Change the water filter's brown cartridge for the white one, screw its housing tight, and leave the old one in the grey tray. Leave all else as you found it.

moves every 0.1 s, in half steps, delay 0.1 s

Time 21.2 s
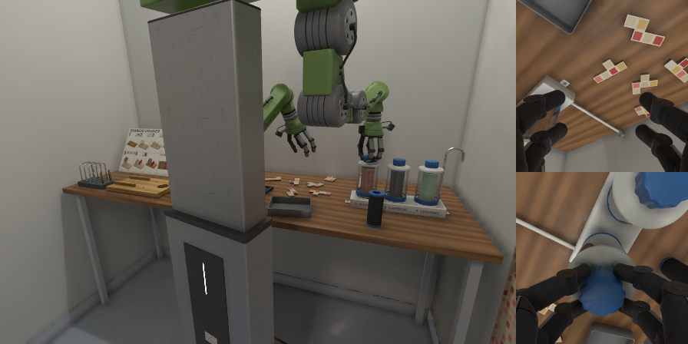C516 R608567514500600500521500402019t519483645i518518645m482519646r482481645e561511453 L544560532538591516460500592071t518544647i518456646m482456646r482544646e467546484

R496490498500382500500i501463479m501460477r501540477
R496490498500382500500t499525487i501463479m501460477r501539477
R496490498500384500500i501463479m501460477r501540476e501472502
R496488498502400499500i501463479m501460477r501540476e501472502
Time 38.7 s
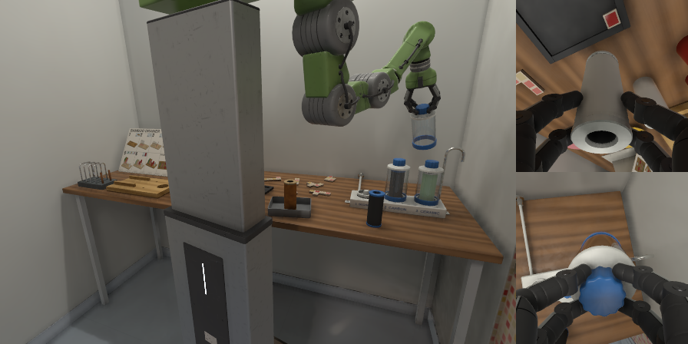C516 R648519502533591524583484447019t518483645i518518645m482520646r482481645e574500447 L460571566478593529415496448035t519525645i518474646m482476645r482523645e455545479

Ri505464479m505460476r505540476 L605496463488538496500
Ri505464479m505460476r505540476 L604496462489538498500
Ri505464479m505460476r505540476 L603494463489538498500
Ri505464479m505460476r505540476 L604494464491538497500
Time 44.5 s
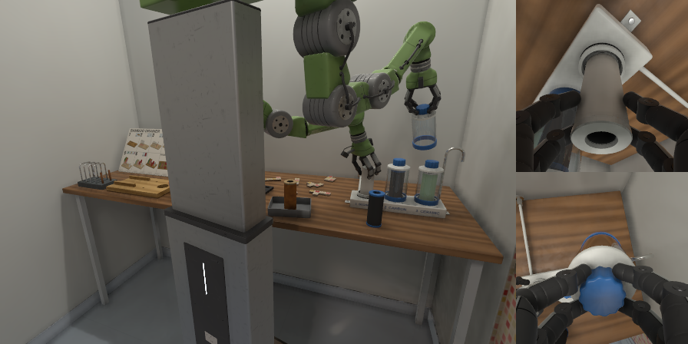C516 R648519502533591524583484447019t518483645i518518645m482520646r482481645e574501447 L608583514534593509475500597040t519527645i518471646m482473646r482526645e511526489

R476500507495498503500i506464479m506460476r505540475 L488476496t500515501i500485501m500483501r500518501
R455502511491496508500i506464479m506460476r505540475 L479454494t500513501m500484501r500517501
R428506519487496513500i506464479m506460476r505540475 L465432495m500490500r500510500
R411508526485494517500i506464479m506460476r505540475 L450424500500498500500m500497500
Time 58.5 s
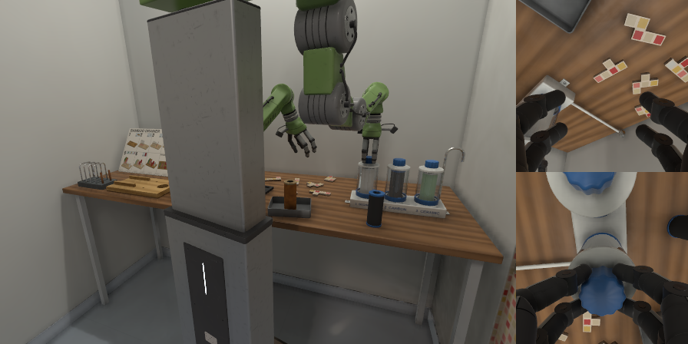C516 R608569514500600500447500415019t519483644i518518645m482520645r482481645e562517453 L545560532538591516460500592071t519544646i518456647m482456647r482544646e467544484

R497494502502616499500
R497496502500616500500
R497496502500616500500
R497496502500616500500
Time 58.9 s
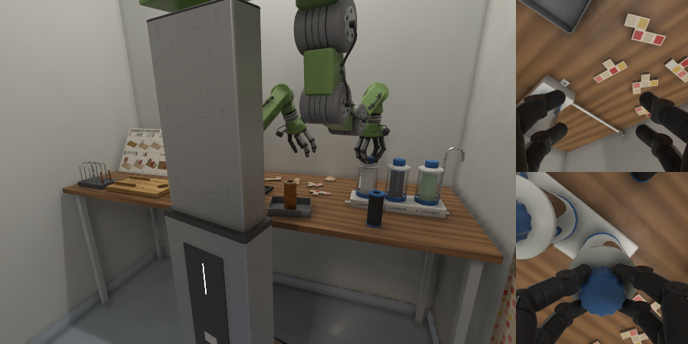C516 R608569514500600500402500482019t519483644i518518645m482520645r482481645e562521454 L545560532538591516460500592071t519544646i518456647m482456647r482544646e467544484

R498494504502616499500
R498494504502616499500
R498496504500616500500
R499496503500616500500
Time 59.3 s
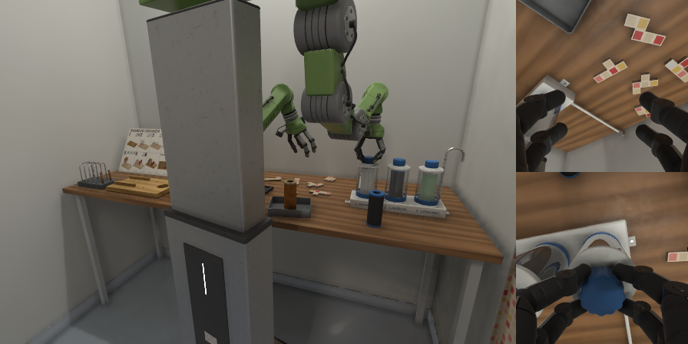C516 R608569514500600500421500561019t519483644i518518645m482520645r482480646e562524454 L544560532538591516460500592071t519544646i518456647m482456647r482544646e467544484

R499496503500616500500
R499496503500616500500
R499494503500616500500
R499494503500616500500
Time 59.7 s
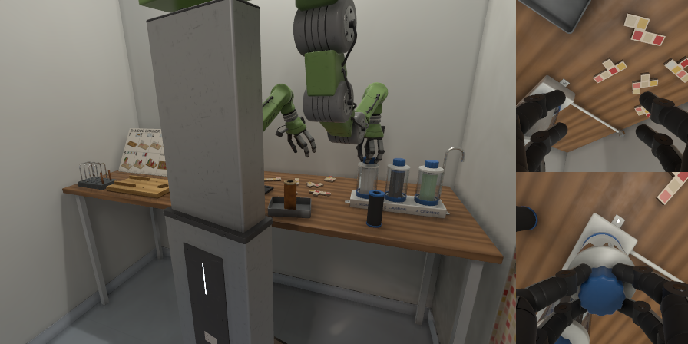C516 R607569514500600500492500600019t519483644i518518645m482519645r482480646e563527455 L544560532538591516460500592071t519544646i518456647m482456647r482544646e467544484

R499496503500616500500
R498496501500616500500
R500496500500616500500i501464480m501462478r501540477
R500496500500616500500i501464480m501462478r501539477
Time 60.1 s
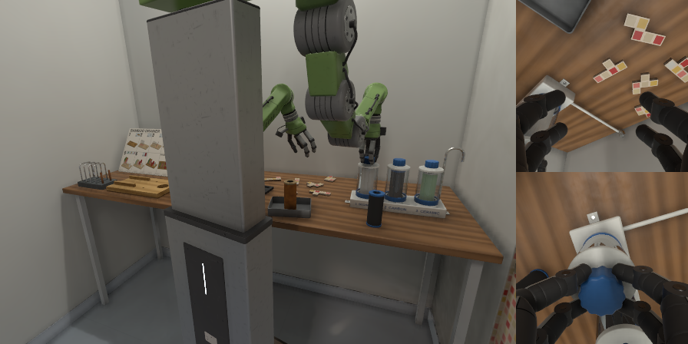C516 R608569514500600500569500573019t519483644i518517645m482520645r482480646e563530456 L544560532538591516460500592071t519544646i518456647m482456647r482544646e467544484

R498494501500614500500i501464480m501462478r501540477
R498494501500602500500i501464480m501462478r501540477
R498494501500584500500i501464480m501461478r501539477
R497494499500552500500i501465479m501461477r501539477
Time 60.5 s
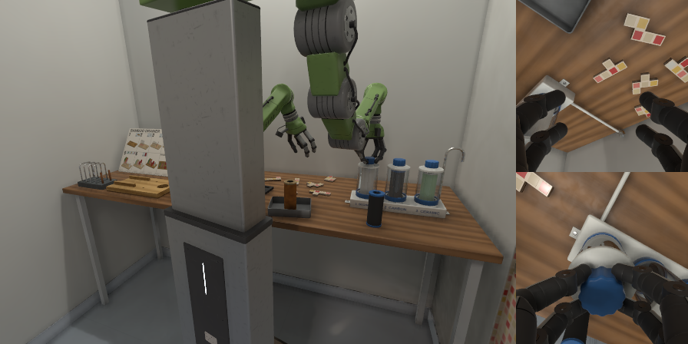C516 R608569515500600500600500507016t519484644i518516645m482521645r482480646e564532456 L545560532538591516460500592071t519544646i518456647m482456647r482544646e467544484

Rt499520490i501467480m501459476r501540477
Ri501468481m501458476r501540477
Rt499519491i501468481m501458476r501540477
Rt499514494i501475487m501466484r501532485
R497496495499508498500t500505498i500491496m500487496r500512496
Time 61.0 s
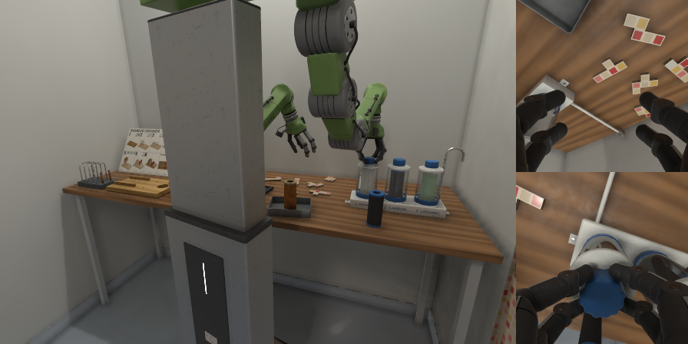C516 R608569515500600500600500495013t518485643i518514645m482522646r482479646e564532456 L545561532538591516460500592071t519544646i518456647m482456647r482544646e467544484

R497496495499504498500t500499500i500501500m500500501r500500501
R498496497500502500500i500501500m500501500r500499500
R498494497500498500500t500499500i500502500m500501500r500498500
R499484496500494500500t500498499i500502499m500501499r500498499
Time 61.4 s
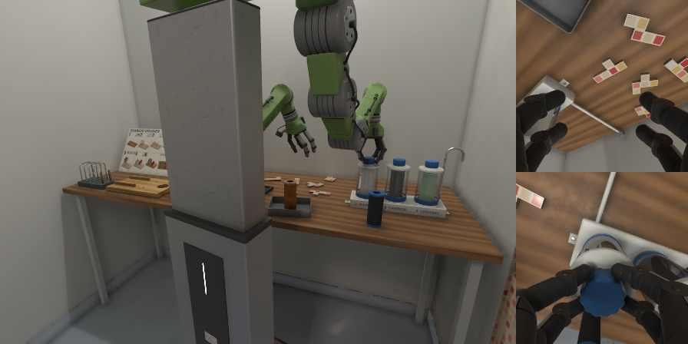C516 R608569515500600500600500497017t519484644i518516646m482524647r482477647e564532456 L544560532538591516460500592071t519544646i518456647m482456647r482544646e467544484

R499470496500490500500t500493501i500508500m500504500r500495500
R497450495500482500500t500484502i500517500m500511500r500488500
R496438493500474500500t500480502i500518501m500511500r500488500
R488438486504468495500t500488501i500511501m500507500r500492500
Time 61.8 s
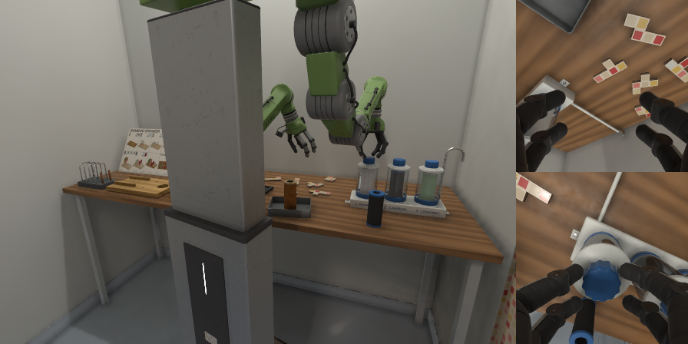C516 R608562514500600501600499507041t519471646i518528646m482531646r482469646e564529457 L544560532538591516460500592071t519544646i518456647m482456647r482544646e467544484

R484448480509468492500t500498500i500503500m500501500r500499500
R477466472512470489500t500497500i500505500m500505500r500496500
R475478466514472486500t500491500i500510500m500510500r500490500
R473482463514472486500t500485500i500515500m500515500r500485500
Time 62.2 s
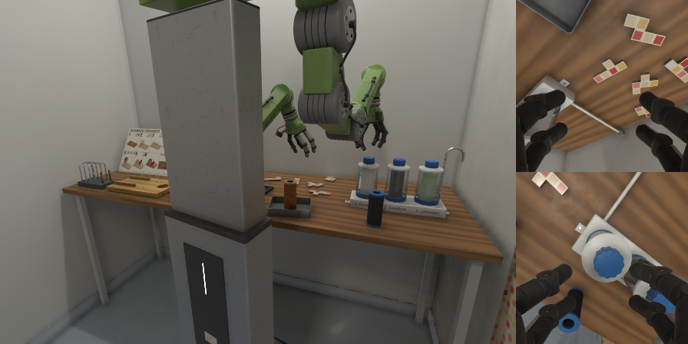C516 R604553510506599508595492529059t519462646i518537646m482537646r482463646e560524451 L544560532538591516460500592071t519544646i518456647m482456647r482544646e467544484

R473482463513472484500t500483500i500517500m500517500r500483500
R474484465513474484500t500483500i500518500m500518500r500482500
R473488467512476485500t500484501i500518500m500518500r500482500
R481490475508482487500t500486501i500518500m500518500r500482500
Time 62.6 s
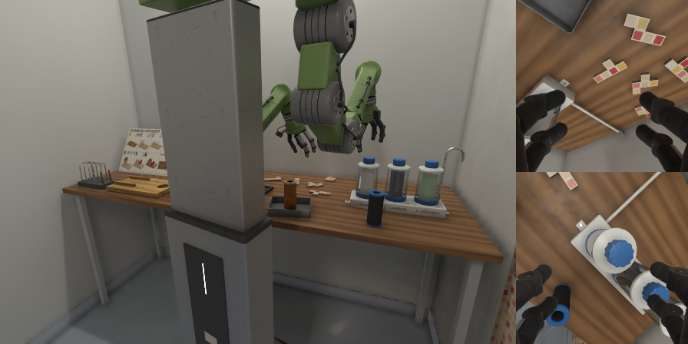C516 R599549503515597520586477545102t519441646i518558647m482558647r482442647e552531441 L544560532538591516460500592071t519544646i518456647m482456647r482544646e467544484

R486492483504488492500t500487500i500513500m500513500r500487500
R492496491502494496500t500493500
hold
hold
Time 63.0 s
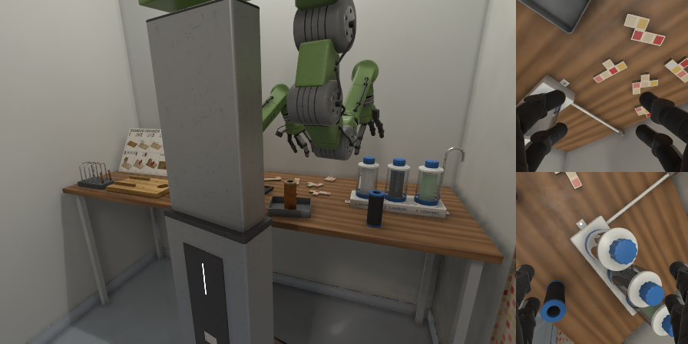C516 R597548500519595525581470551126t519426647i518574647m482574647r482425647e548534435 L544560532538591516460500592071t519544646i518456647m482456647r482544646e467544484

hold
R499496498 L499496498
hold
hold
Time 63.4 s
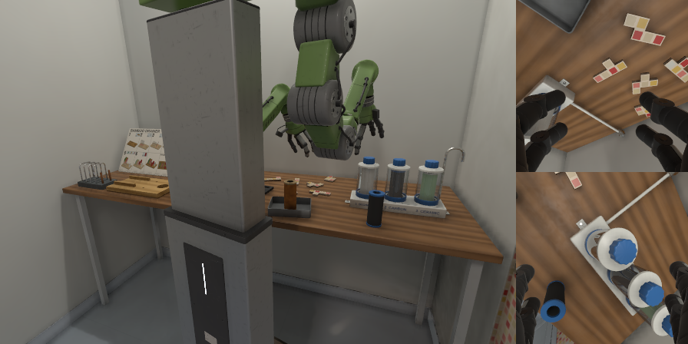C516 R597547501519595525581470551126t519426647i518574647m482574647r482425647e548534435 L544560532538591516460500592071t519544646i518456647m482456647r482544646e467544484

hold
hold
hold
hold
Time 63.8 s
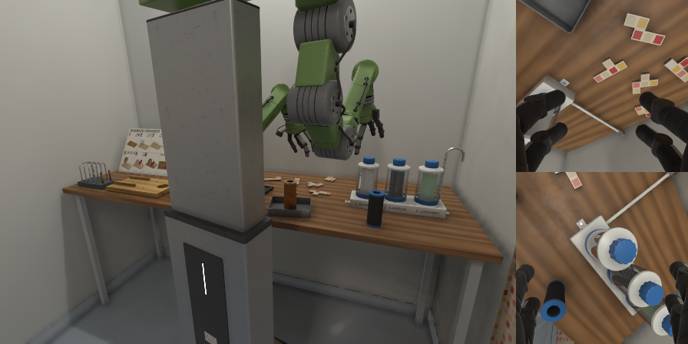C516 R597548500519595525581471551126t519426647i518574647m482574647r482425647e548534435 L545560532538591516460500592071t519544646i518456647m482456647r482544646e467544484

hold
hold
hold
hold
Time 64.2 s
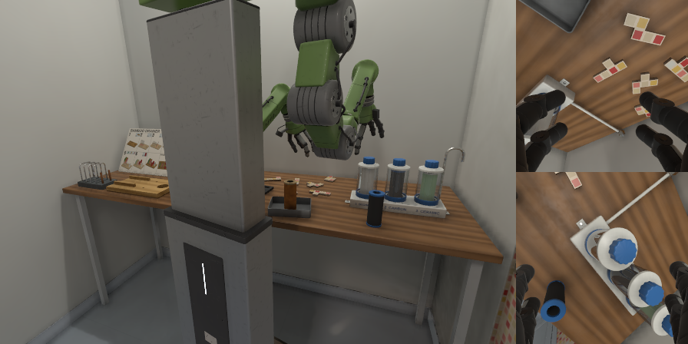C516 R597548500519595525581471551126t519426647i518574647m482574647r482425647e548534435 L545560532538591516460500592071t519544646i518456647m482456647r482544646e467544484

done
